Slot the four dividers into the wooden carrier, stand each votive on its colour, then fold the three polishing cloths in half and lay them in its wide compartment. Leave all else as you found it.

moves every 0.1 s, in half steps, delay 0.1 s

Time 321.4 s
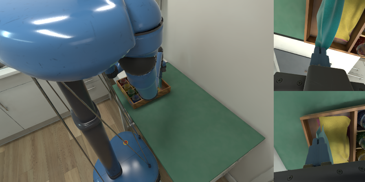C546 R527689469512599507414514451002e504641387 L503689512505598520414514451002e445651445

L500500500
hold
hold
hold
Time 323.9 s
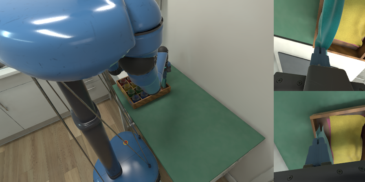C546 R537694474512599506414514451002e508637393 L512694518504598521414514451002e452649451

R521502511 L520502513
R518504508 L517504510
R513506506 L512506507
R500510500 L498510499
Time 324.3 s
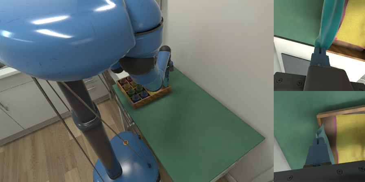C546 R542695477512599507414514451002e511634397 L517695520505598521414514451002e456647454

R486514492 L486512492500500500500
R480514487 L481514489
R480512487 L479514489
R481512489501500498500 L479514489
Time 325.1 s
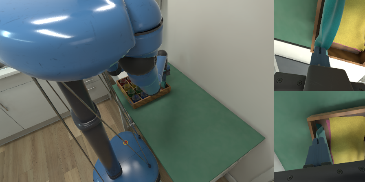C546 R536700474513599507414515451002e507638392 L512700517505598521414515451002e450649450

R481512487 L481514489
R481514487 L483514490501500498500
R483514490501500498500 L481516489
R481516489 L480516491
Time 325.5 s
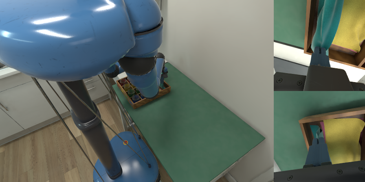C546 R531704471514599508414516451002e505640389 L507703514507598520414516451002e446650446

R481516489 L483514490499500497500
R483516490 L483514490
R483516488501500498500 L482516492
R483516488 L483518490501500498500
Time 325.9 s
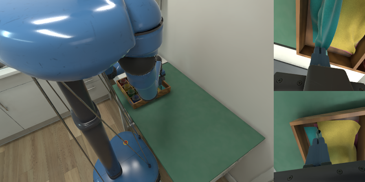C546 R527707469514599508414516451002e503642386 L503707512509598519414517451002e443651443

R484516491 L483518490499500497500
R484518491501502498500 L484518491499500497500
R484518491 L484518491499500497500
R484518491502500496500 L484518493500502496500
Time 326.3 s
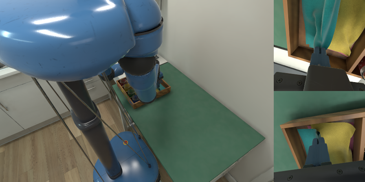C546 R524711467515598508415517451002e501643383 L499711510510598519415518451002e440651440

R484518491 L484518493
R483518488501500498500 L484516491501500498500
R485516489503500499500 L483516490499500497500
R483516490503500497500 L483516490500500496500
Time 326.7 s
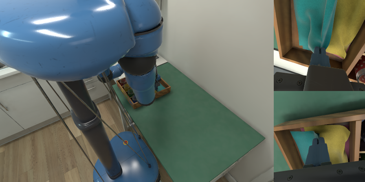C546 R520715464517598509415520451002e499644381 L496715508513598518415520451002e437651437

R483514490 L483514490
R483514488 L483514490501500498500
R484512491501500498500 L484512493499502497500
R488508493 L487508494
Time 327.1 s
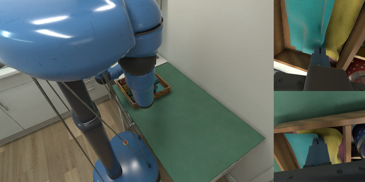C546 R516719462519598511415522452002e498645378 L492719506515597518415522451002e434651433

R492504494 L491506496
hold
hold
R500500500
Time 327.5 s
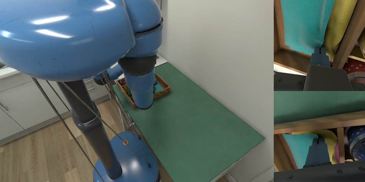C546 R514720461519597511415522452002e497646377 L490720505516597517415522452002e433651432

hold
R500500500500500500512 L500500500501500498511
R501500498
hold
L500498500
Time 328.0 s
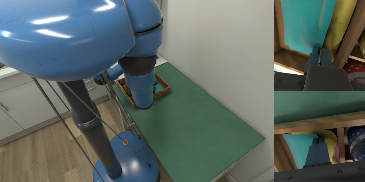C546 R514720461519597511415522452002e497646377 L490720505517597517415523452013e433651431

hold
hold
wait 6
R498494499 L498494499
R498488499 L498490499
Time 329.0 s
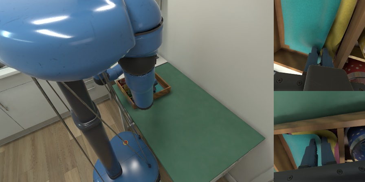C546 R515720461519597511415522452014e497646377 L490720505517597517415523452013e433651431

R496486498 L496486498
R496486498 L496484498
R496484498 L496484498
R496484498 L497484497
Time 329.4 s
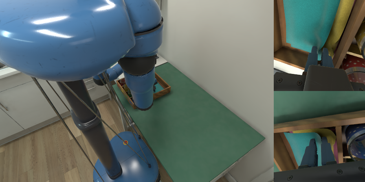C546 R514717461519597511415522452014e497646376 L489717505517597517415523452013e432651430

R496484498 L497484497
R496484498 L496484498
R498482499 L498482499499500502500
R499478497497500501500 L500478500497500503500
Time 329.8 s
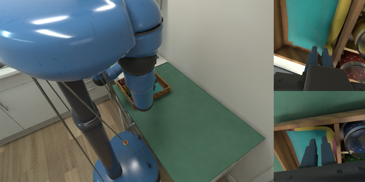C546 R513714461519597511415522452014e497647375 L489714504517597517415523452013e431651430

R500472500496500505500 L500472500495500502500
R502464501497500507500 L502464501494500504500
R504460502497500507500 L502460501491500505500
R502460501495500507500 L502460501490500507500
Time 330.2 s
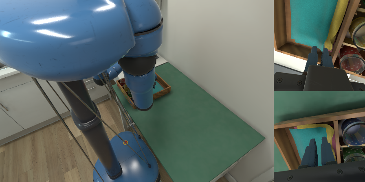C546 R513708460516598509415519451014e497646375 L489707504515598514415520451013e433651431

R502460501495500507500 L501460503490502507500
R502462501495500507500 L502462501491502505500
R502472501497500507500 L502470501494500504500
R502480501 L502480501497500503500
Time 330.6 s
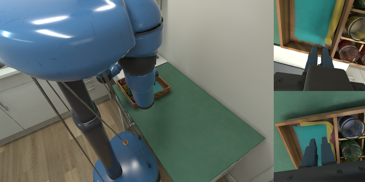C546 R514699461511599506414513451014e498646378 L489699504511599507414513451013e436651436

R500490500499500502500
hold
hold
R502492495501500498540 L502492496501500498540
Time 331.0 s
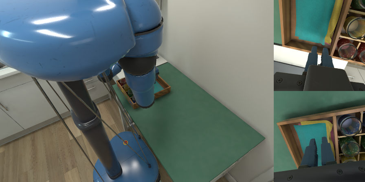C546 R514696461509599505414511450014e499645379 L489696504509599506414511451013e437651437

R507484490502500496540 L506484492502500496540
R513472480502500495540 L513472481502500495540
R522462470503500493540 L519460471503500493540
R529454454505500489540 L527454457505500489540
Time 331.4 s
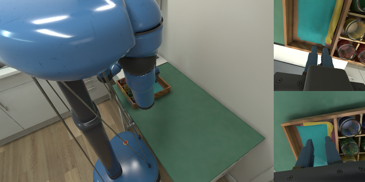C546 R515694459511599506414513451028e499646376 L490694503511599506414513451013e436651436

R537454442505500489540 L533454445507500490540
R541466431503502493530 L537466435505500493540
R541480422 L540480428502500496532
R543490418501500498500 L539490426
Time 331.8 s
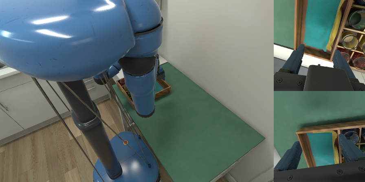C546 R523684446518598510415521452093e498649365 L498684491518598511415521451076e432651432

R544494419 L540492424
R544494421 L540494424
R542494420499500497500 L540494424499500497500
R542494420 L540494424
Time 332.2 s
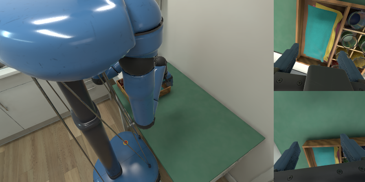C546 R533682429519598511415522452094e497651351 L507681474519598512415522451094e429651432

R542494420 L538494423
R543494418501500498500 L540494424
R543494418 L540496424498502499500
R542494420 L540494424
